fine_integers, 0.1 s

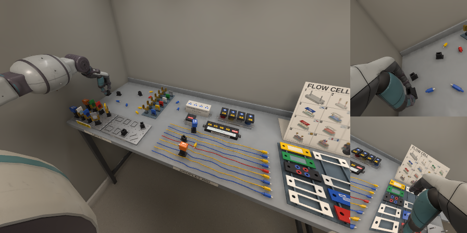R 629 -229 223, 0 0 -100, 100 0 0, 119, tips 21 -14 152, 30 130 154, 6 130 155. L 597 910 94, 1 -1 -100, -88 -47 0, 8, tips 21 -36 153, 24 -76 155, 9 -54 86. Base. Head 36 40. Camera 198 51 561, 62 45 -64, 59 -81 0
62868,-22931,22260,22210,22215,7,11900,2126,-1355,15192,2995,12955,15362,573,13024,15452,59667,90989,9352,26886,-16205,176,813,2142,-3627,15297,2422,-7550,15490,900,-5409,8626,0,0,0,6281,6994

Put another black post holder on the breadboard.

62884,-23001,22222,22206,22208,-5,11900,2125,-1353,15192,2996,12954,15362,572,13023,15453,58685,87466,13178,26544,-16504,322,0,2233,-4633,15039,2565,-6550,15196,899,-5398,8371,-2,-12,2,6277,6995
